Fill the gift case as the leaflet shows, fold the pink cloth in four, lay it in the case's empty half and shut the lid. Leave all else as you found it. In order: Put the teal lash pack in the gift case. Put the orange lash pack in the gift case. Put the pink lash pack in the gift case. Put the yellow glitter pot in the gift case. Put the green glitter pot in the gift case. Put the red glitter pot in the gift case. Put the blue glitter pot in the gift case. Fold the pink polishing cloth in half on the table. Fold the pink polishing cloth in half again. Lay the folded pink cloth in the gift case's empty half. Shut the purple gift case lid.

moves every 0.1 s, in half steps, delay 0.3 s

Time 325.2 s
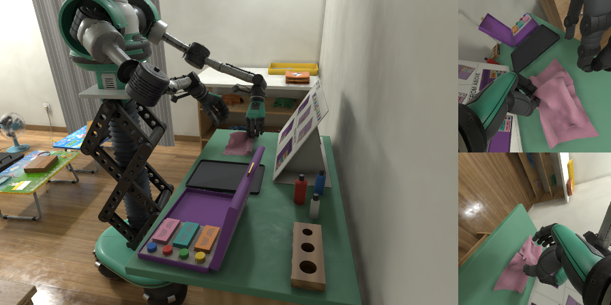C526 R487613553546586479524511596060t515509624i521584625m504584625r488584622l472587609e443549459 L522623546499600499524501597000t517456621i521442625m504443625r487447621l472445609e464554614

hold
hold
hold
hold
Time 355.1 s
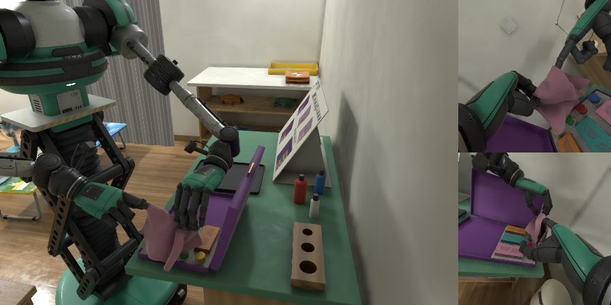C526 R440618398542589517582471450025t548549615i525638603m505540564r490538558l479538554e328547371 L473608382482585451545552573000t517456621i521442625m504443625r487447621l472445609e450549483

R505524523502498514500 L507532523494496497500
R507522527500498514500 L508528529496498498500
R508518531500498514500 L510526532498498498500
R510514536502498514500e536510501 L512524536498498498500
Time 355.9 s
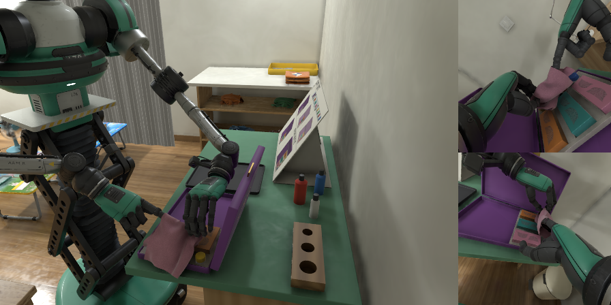C526 R442628410522596520587490451025t548549615i525638603m505540564r490538558l479538554e341553373 L478621393488583446544553572000t517456621i521442625m504443625r487447621l472445609e452560497

R514504544499498506500 L514506548500500500500
R514502546499498506500 L516504548
R516502544499498506500 L516504546e511502544
R516502544499498504500 L516504546500500500500e511502544
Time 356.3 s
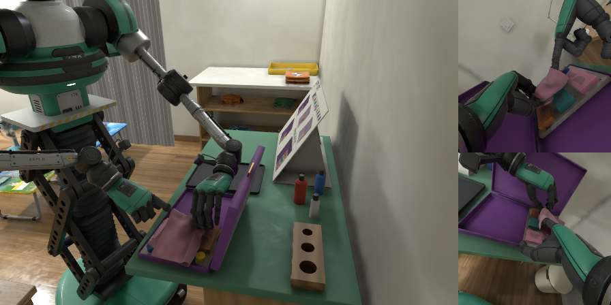C526 R445630419516597520588495452025t548549615i525638603m505540564r490538558l479538554e348557375 L481623403489583445544553572000t517456621i521442625m504443625r487447621l472445609e454564507

R516502544499498504500 L516504546498500498500e507504541
R514504544499498506500 L514504546
R515502542499500506500 L514504544
R511502540499498506500 L515506542
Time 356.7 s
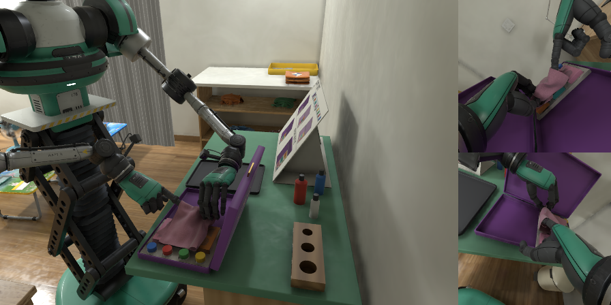C526 R448630429512597519589499454025t548549615i525638603m505540564r490538558l479538554e355562379 L485624413490583445544553572000t517456621i521442625m504443625r487447621l472445609e456565517

R512502536499498508500e534506516 L513506538
R512504532499498508500 L512506536500498500500
R510504532501498508500 L512506534
R510504532501498510500 L512508534
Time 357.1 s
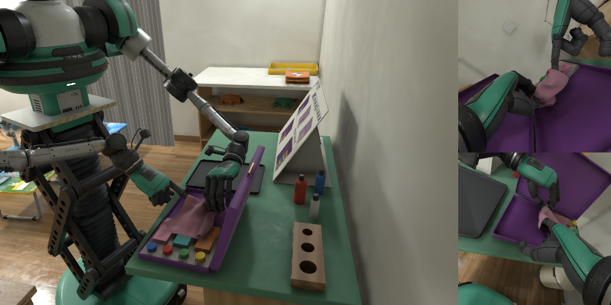C526 R450631437506598519589503455025t548549615i525638603m505540564r490538558l479538554e362564384 L488625422490583445545553572000t517456621i521442625m504443625r487447621l472445609e456566523

R510502532501498510500 L512506534500500498500
R510502530501498508500 L512506534
R508502529499498508500 L510506532
R509500527499498508500 L508504529
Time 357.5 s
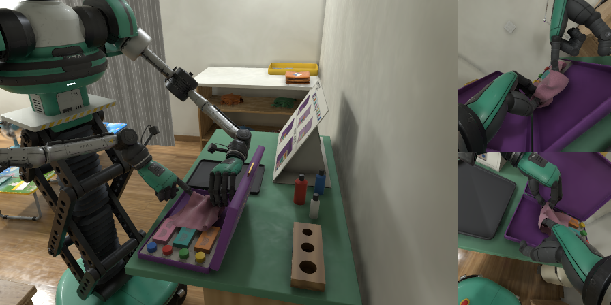C526 R452632444499598519589509456025t548549615i525638603m505540564r490538558l479538554e369566388 L490627430492583444544553572000t517456621i521442625m504443625r487447621l472445609e456567528

R507500525499496508500 L509504527
R507500523501496506500 L509504525
R505500521501498506500 L507504523
R504500517499498506500e521496511 L506502519
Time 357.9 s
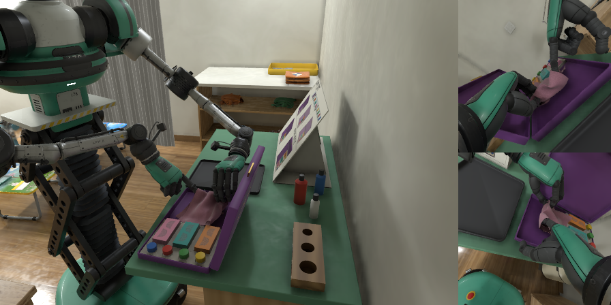C526 R454632450493598519589515458025t548549615i525638603m505540564r490538558l479538554e374567393 L492628436492583444544553572000t517456621i521442625m504443625r487447621l472445609e456567532

R504500513499498504500 L504502515
R503500506
L500500502
Le504496502
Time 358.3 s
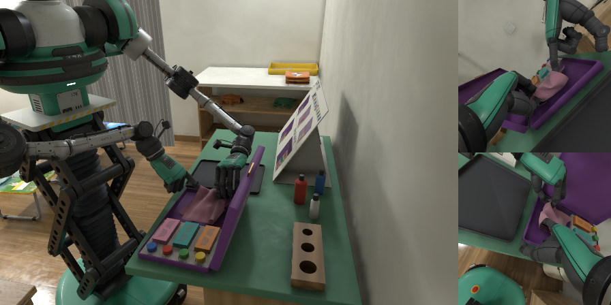C526 R455633454488598518589518459025t548549615i525638603m505540564r490538558l479538554e378567395 L494629441492583444544553572000t517456621i521442625m504443625r487447621l472445609e456567534

hold
L500498500498500500500
L500500500
hold
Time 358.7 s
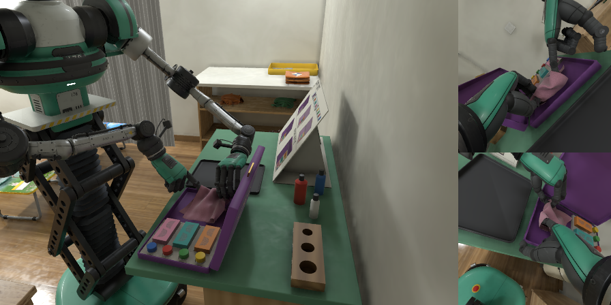C526 R455633454488598519589518459025t548549615i525638603m505540564r490538558l479538554e378567396 L494629441492583444544553572000t517456621i521442625m504443625r487447621l472445609e456566534

hold
hold
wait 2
R498498498 L498500500
hold
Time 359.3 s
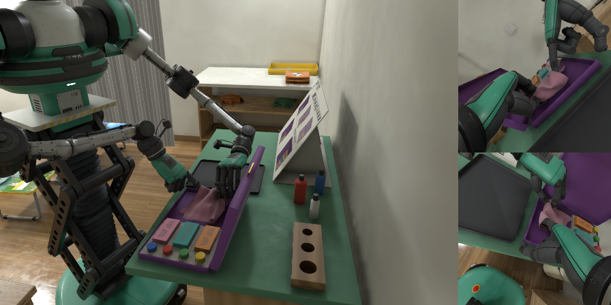C526 R455633454488598519589518459025t548549615i525638603m505540564r490538558l479538554e378567396 L494629441492582444544553572000t517456621i521442625m504443625r487447621l472445609e456566534

hold
R500500500
hold
R499500504 L498498502504500499500
R497502508498498502500 L495496505508500497500
R493502509494494501500 L493496509513502496500
R493500511492492501500 L493496509517502492500
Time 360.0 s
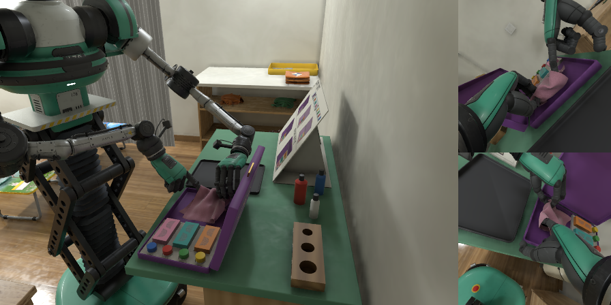C526 R455633454488598519589518459025t548549615i525638603m505540564r490538558l479538554e378567395 L494629441492583444544553572000t517456621i521442625m504443625r487447621l472445609e456566535

R491496511494494501500 L493496509519502492500
R487492510496496503500 L495496507515502496500
R483486510498496502500 L497496506506500497500
R481480508 L498498502502500498500
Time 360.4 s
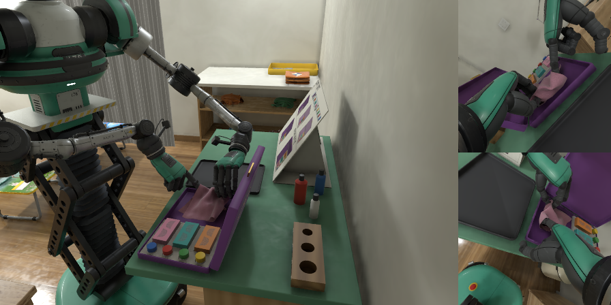C526 R454633456487598514591518462025t548549615i525638603m505540564r490538558l479538554e379567397 L492628443495588454547543577000t517456621i521442625m504443625r487447621l472445609e458564540

R484476502500498502500
R488472496500496502500
R494466483499488506500
R500460468498480512500
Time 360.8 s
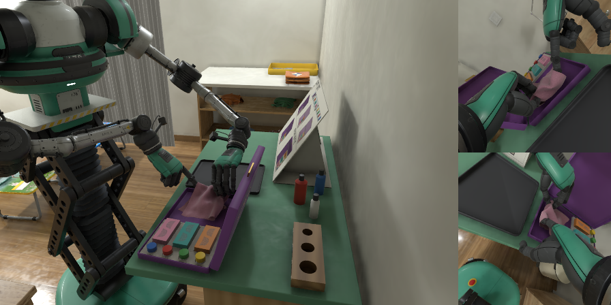C526 R450630458486598512592518464025t548549615i525638603m505540564r490538558l479538554e378566395 L492628444497591458548538579000t517456621i521442625m504443625r487447621l472445609e458563541

R507458459498474516500
R512458453498472516500e516456470
R520464452498472516500
R533474450498474514500
